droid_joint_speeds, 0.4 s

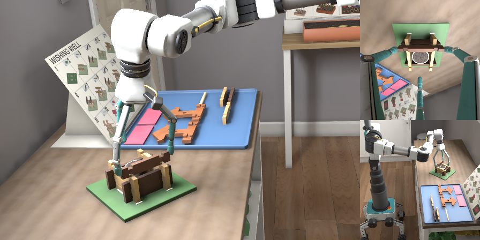R joints 85 17 -86 94 71 -99 60, 637 -12 901, 16 -17 -97, 96 27 11, 129, tips 0 -74 199, 66 40 199, -53 30 201. Torso joints 330. Base. Camera 315 948 1383, 20 -90 -38, -98 -18 -10

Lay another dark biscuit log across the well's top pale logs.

[-0.01, 0.00, -0.01, 0.00, -0.02, 0.01, -0.01, 0.35, 0.000, 0.000, 0.000, 0.000, 0.000, 0.000, 0.000, 0.000, 0.000, 0.000, 0.000, 0.000, 0.000]
